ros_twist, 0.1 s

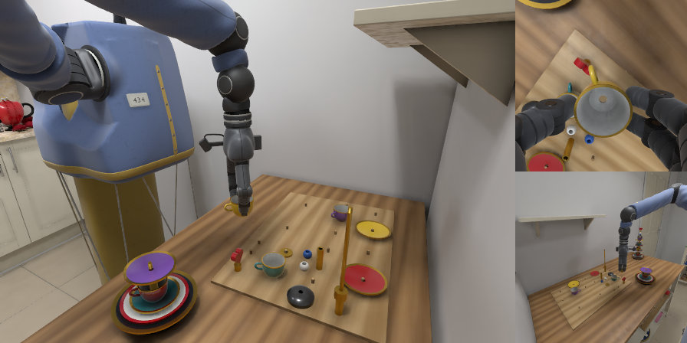R 604 -137 184, 1 1 -100, -66 75 0, 47, tips 0 -35 177, 15 34 178, -15 34 178. Base. Camera 954 -622 475, -50 79 -35, 85 53 -1

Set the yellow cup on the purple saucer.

twist: {linear: {x: -0.079, y: -0.225, z: -0.002}, angular: {x: 0.00, y: 0.00, z: 0.00}}
gripper: {position: 0.032}
thumb: {thumb_x: 0.000, thumb_y: 0.000, thumb_z: 0.000}
index: {index_x: 0.000, index_y: 0.000, index_z: 0.000}
middle: {middle_x: 0.000, middle_y: 0.000, middle_z: 0.000}
cmd_vel: {linear: {x: 0.000, y: 0.000}, angular: {z: 0.00}}
